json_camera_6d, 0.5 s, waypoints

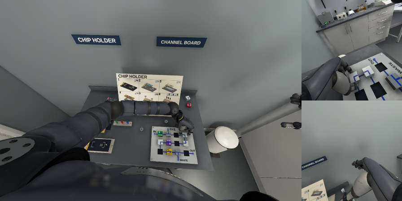R 452 32 330, -59 -26 76, 64 -73 25, 96, tips 15 -12 123, 21 106 124, 4 106 125, -13 107 122, -28 104 102. L 219 216 668, -2 83 56, -100 -4 3, 14, tips 16 -26 124, 15 -65 126, 7 -45 63, -10 -43 56, -22 -42 51. Base. Head 12 54. Camera 698, 0 -58 -81
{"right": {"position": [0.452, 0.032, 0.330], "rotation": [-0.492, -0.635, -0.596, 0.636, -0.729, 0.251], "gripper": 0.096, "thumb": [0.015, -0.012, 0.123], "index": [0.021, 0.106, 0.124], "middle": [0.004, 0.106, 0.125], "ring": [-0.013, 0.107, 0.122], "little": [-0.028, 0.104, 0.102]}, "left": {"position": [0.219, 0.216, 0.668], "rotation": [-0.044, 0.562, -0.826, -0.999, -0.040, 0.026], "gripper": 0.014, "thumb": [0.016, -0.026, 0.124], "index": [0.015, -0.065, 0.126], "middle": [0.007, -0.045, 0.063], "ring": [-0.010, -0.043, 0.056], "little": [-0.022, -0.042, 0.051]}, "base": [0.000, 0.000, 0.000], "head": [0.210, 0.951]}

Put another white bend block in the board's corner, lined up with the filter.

{"right": {"position": [0.452, 0.032, 0.330], "rotation": [-0.492, -0.634, -0.596, 0.636, -0.729, 0.251], "gripper": 0.096, "thumb": [0.015, -0.012, 0.123], "index": [0.021, 0.106, 0.124], "middle": [0.004, 0.106, 0.125], "ring": [-0.013, 0.107, 0.122], "little": [-0.028, 0.104, 0.102]}, "left": {"position": [0.219, 0.217, 0.669], "rotation": [-0.045, 0.564, -0.825, -0.999, -0.040, 0.027], "gripper": 0.025, "thumb": [0.016, -0.018, 0.124], "index": [0.015, -0.074, 0.126], "middle": [0.007, -0.044, 0.068], "ring": [-0.010, -0.041, 0.059], "little": [-0.021, -0.040, 0.053]}, "base": [0.000, 0.000, 0.000], "head": [0.209, 0.949]}
